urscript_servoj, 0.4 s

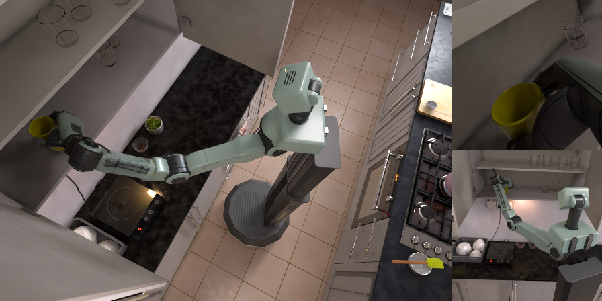R joints -24 83 66 -54 -96 98, 862 148 815, 86 6 -50, 7 -100 0, 68, tips 19 12 149, 26 98 150, 5 100 151, -16 98 145. Torso joints 830. Camera 224 496 1577, 5 -42 -91, -99 -12 0
servoj([-0.4261, 1.4474, 1.1443, -0.9423, -1.6817, 1.7136])
rq_move(105)
set_thumb([0.019, 0.012, 0.149])
set_index([0.026, 0.098, 0.150])
set_middle([0.005, 0.100, 0.151])
set_ring([-0.016, 0.098, 0.145])
set_torso([0.830])

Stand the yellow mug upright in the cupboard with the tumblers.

servoj([-0.4028, 1.4498, 1.0886, -0.9182, -1.6345, 1.7514])
rq_move(137)
set_thumb([0.020, 0.044, 0.144])
set_index([0.026, 0.079, 0.147])
set_middle([0.006, 0.091, 0.150])
set_ring([-0.016, 0.094, 0.145])
